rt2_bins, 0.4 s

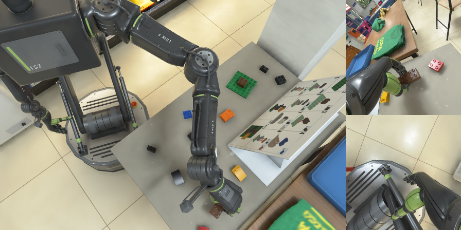R 9 -187 380, 2 78 -63, 27 -61 -74, 96, tips 15 -12 123, 21 106 124, 4 106 125, -13 107 122, -28 104 102. L 638 398 792, 1 0 -100, -79 -62 0, 26, tips 15 -26 124, 24 -67 125, 7 -67 125, -10 -41 57, -21 -40 52. Base. Camera 650 244 1624, -39 10 -92, 29 96 -2

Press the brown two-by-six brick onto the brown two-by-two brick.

0 128 128 128 128 128 128 0 128 128 128 128 128 128 128 128 128 128 128 128 128 128 128 88 138 159 128 128 85 224 128 128 128 128 128 128 128 128 128 127 127 127 128 127 127 128 128 128
